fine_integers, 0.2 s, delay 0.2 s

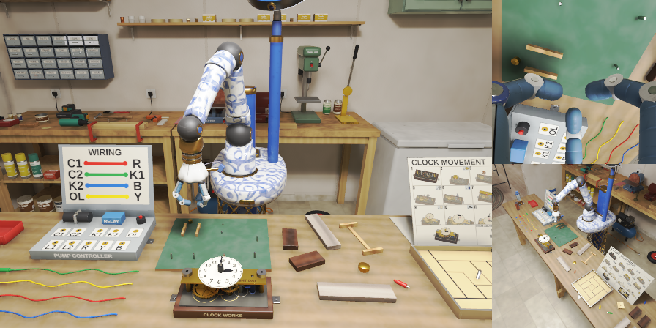R 436 -123 152, 1 0 -100, 98 -22 1, 27, tips 0 -21 133, 18 11 133, -19 10 133. Base. Camera 1315 72 651, -93 -3 -38, -3 100 0
43577,-12294,15211,24439,19641,191,2682,0,-2143,13258,1837,1087,13301,-1873,1044,13306,0,0,0

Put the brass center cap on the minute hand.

35001,-16323,10913,26570,16682,142,2671,0,-2119,13334,1851,1086,13295,-1887,1044,13299,11,-14,0
